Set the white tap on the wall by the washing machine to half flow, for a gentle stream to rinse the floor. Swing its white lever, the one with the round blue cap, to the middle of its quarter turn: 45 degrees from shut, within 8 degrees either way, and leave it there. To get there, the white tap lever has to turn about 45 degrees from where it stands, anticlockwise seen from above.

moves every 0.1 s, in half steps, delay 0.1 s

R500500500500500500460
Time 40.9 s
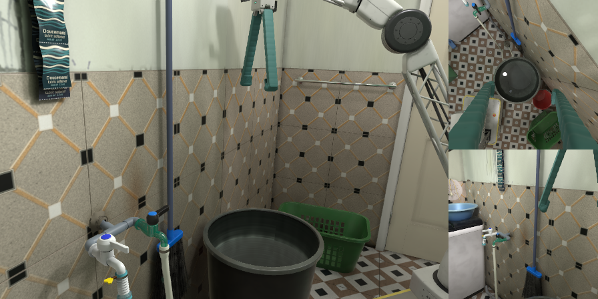C515 R531525564500600500465500594190e641474525

R494502487499502502460
R485508467501506503460
R477512443501512506500
R467516425502514508500
R461518412501514510460
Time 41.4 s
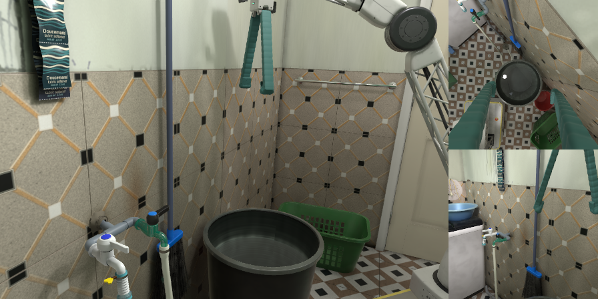C515 R526527553497600501472498596175e643471519

R460520403500516512460
R460524399498516511460
R460522399498516511460
R460524399498516511460
R460522399498516511460
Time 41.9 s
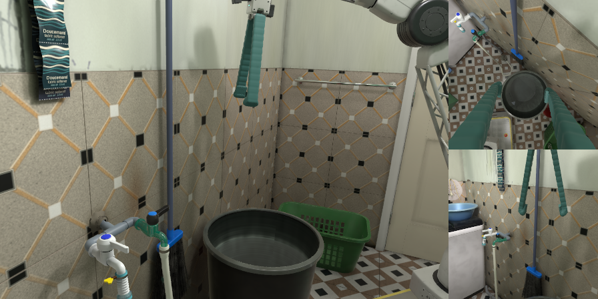C515 R516534527490599504487495599137e648468506

R458524398498514511460
R458526398498514511460
R460524399498516511460
R459526400498516511460
R457526399498514511460
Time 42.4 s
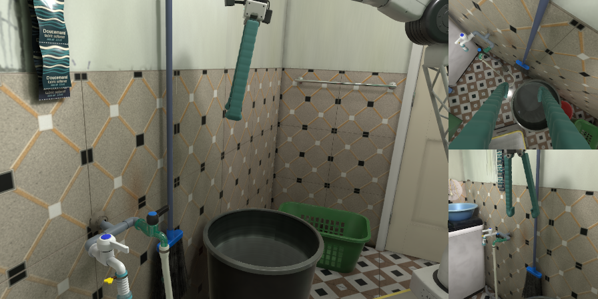C515 R505540499483598507503494600092e648468495

R459526400498514511460
R459528400498514511463
R459528400496516510500
R457528399496516510500
R459528400498514511500
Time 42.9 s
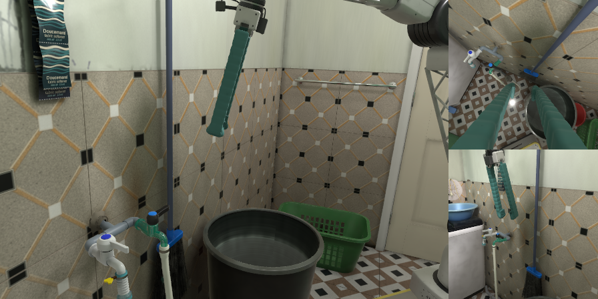C515 R494548473476597510518494598047e643471483

R456530401498514511500
R458532402498514511500
R455534403498514511500
R458534402498516511500
R454534404499516509500
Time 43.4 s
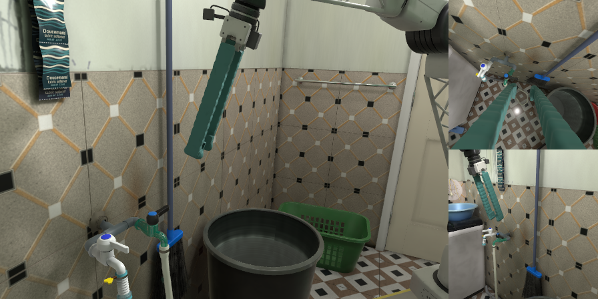C515 R482557446470594515532496595046e635476469

R454534404499514509500
R454540404499514509500
R455540407498514511500
R452544408498514511500
R451544412499512509500
